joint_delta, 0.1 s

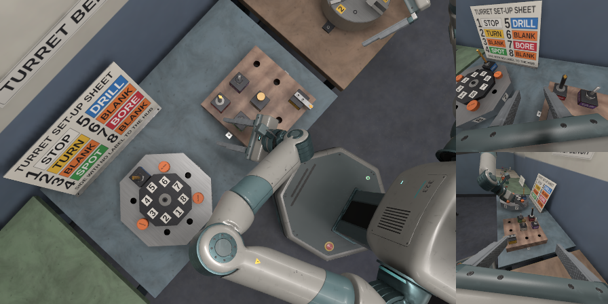R joints 10 56 33 125 -74 93 -19, 464 -386 286, 47 67 -57, 82 -57 0, 128. L joints 103 13 -114 122 -131 95 129, 621 50 161, 73 19 -66, 25 -97 1, 62. Torso joints 724. Camera 555 159 1221, 3 -6 -100, -86 -51 1

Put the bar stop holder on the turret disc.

L505452517502479451447500
